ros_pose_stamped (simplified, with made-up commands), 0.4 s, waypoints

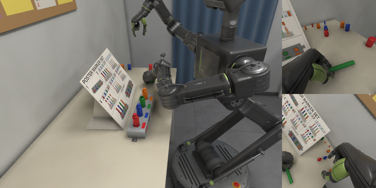R 339 -425 306, 1 -1 -100, 100 9 1, 27, tips 15 18 125, 15 76 126, 7 44 74, -10 40 66, -21 39 60. L 305 -323 15, -24 -44 -87, -88 47 0, 3, tips 16 -34 125, 15 -61 126, 7 -43 74, -10 -40 66, -21 -39 60. Base. Camera 544 728 599, -13 -84 -53, -98 20 -8
right_pose: {position: {x: 0.3387, y: -0.4251, z: 0.3060}, orientation: {x: 0.676, y: 0.737, z: -0.003, w: 0.007}}
right_gripper: {position: 0.0271}
right_thumb: {thumb_x: 0.0146, thumb_y: 0.0178, thumb_z: 0.1246}
right_index: {index_x: 0.0147, index_y: 0.0760, index_z: 0.1259}
right_middle: {middle_x: 0.0066, middle_y: 0.0437, middle_z: 0.0743}
right_ring: {ring_x: -0.0098, ring_y: 0.0404, ring_z: 0.0662}
right_little: {little_x: -0.0215, little_y: 0.0394, little_z: 0.0597}
left_pose: {position: {x: 0.3048, y: -0.3232, z: 0.0149}, orientation: {x: 0.496, y: -0.829, z: 0.132, w: 0.222}}
left_gripper: {position: 0.0035}
left_thumb: {thumb_x: 0.0159, thumb_y: -0.0336, thumb_z: 0.1248}
left_index: {index_x: 0.0154, index_y: -0.0612, index_z: 0.1258}
left_middle: {middle_x: 0.0067, middle_y: -0.0431, middle_z: 0.0739}
left_ring: {ring_x: -0.0096, ring_y: -0.0403, ring_z: 0.0659}
left_little: {little_x: -0.0213, little_y: -0.0388, little_z: 0.0598}
base: {forward: 0.0000, left: 0.0000, turn_left: 0.000}

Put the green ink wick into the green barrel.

right_pose: {position: {x: 0.3388, y: -0.4250, z: 0.3061}, orientation: {x: 0.676, y: 0.737, z: -0.003, w: 0.007}}
right_thumb: {thumb_x: 0.0147, thumb_y: 0.0179, thumb_z: 0.1247}
right_index: {index_x: 0.0147, index_y: 0.0760, index_z: 0.1258}
right_middle: {middle_x: 0.0066, middle_y: 0.0438, middle_z: 0.0744}
right_ring: {ring_x: -0.0098, ring_y: 0.0405, ring_z: 0.0664}
right_little: {little_x: -0.0208, little_y: 0.0396, little_z: 0.0596}
left_pose: {position: {x: 0.3048, y: -0.3233, z: 0.0266}, orientation: {x: 0.497, y: -0.829, z: 0.133, w: 0.221}}
left_gripper: {position: 0.0000}
left_thumb: {thumb_x: 0.0159, thumb_y: -0.0453, thumb_z: 0.1213}
left_index: {index_x: 0.0174, index_y: -0.0501, index_z: 0.1217}
left_middle: {middle_x: 0.0064, middle_y: -0.0432, middle_z: 0.0693}
left_ring: {ring_x: -0.0096, ring_y: -0.0403, ring_z: 0.0612}
left_little: {little_x: -0.0201, little_y: -0.0388, little_z: 0.0556}
base: {forward: 0.0001, left: 0.0000, turn_left: 0.000}
